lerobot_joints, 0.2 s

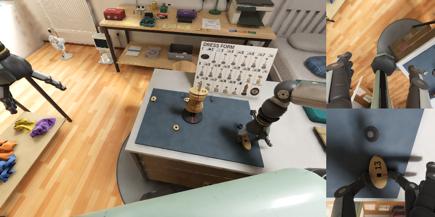R joints 107 83 -136 109 -67 -3 -141, 315 -483 26, -10 2 -99, -26 -97 1, 38, tips 0 -34 145, 23 100 131, 0 22 147, -23 98 133. L joints 139 45 -134 100 -80 31 -112, 496 343 331, 1 1 -100, 40 -92 0, 126, tips 0 76 145, 23 -74 147, 0 -74 147, -23 -74 147. Torso joints 732. Base. Camera 97 -15 675, 60 -11 -79, -19 -98 0
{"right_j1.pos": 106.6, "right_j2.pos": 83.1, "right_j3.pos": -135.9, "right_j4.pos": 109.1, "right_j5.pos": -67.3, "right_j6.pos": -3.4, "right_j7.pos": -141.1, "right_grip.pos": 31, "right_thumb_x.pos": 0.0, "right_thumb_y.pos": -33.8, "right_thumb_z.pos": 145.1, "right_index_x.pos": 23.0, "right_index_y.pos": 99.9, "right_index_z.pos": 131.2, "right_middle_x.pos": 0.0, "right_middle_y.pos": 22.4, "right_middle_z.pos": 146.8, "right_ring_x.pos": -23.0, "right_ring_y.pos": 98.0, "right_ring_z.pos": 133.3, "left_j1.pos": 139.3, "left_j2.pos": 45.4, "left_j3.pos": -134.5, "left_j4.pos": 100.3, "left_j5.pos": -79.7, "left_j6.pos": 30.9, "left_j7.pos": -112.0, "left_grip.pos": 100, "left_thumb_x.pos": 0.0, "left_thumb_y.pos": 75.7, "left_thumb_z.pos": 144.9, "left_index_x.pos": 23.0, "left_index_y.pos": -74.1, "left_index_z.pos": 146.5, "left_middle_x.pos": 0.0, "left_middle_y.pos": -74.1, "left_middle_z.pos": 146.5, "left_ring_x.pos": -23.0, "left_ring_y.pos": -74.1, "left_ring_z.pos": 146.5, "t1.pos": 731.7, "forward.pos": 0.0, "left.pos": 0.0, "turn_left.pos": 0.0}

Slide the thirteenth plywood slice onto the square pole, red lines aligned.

{"right_j1.pos": 109.2, "right_j2.pos": 84.6, "right_j3.pos": -132.7, "right_j4.pos": 111.0, "right_j5.pos": -72.6, "right_j6.pos": -2.4, "right_j7.pos": -139.1, "right_grip.pos": 19, "right_thumb_x.pos": 0.0, "right_thumb_y.pos": -26.7, "right_thumb_z.pos": 143.7, "right_index_x.pos": 23.0, "right_index_y.pos": 94.0, "right_index_z.pos": 136.2, "right_middle_x.pos": 0.0, "right_middle_y.pos": 12.0, "right_middle_z.pos": 143.6, "right_ring_x.pos": -23.0, "right_ring_y.pos": 92.1, "right_ring_z.pos": 137.5, "left_j1.pos": 139.4, "left_j2.pos": 45.5, "left_j3.pos": -134.5, "left_j4.pos": 100.4, "left_j5.pos": -79.7, "left_j6.pos": 30.8, "left_j7.pos": -111.9, "left_grip.pos": 100, "left_thumb_x.pos": 0.0, "left_thumb_y.pos": 75.8, "left_thumb_z.pos": 144.9, "left_index_x.pos": 23.0, "left_index_y.pos": -74.1, "left_index_z.pos": 146.5, "left_middle_x.pos": 0.0, "left_middle_y.pos": -74.1, "left_middle_z.pos": 146.5, "left_ring_x.pos": -23.0, "left_ring_y.pos": -74.1, "left_ring_z.pos": 146.5, "t1.pos": 731.8, "forward.pos": 0.0, "left.pos": 0.0, "turn_left.pos": 0.0}
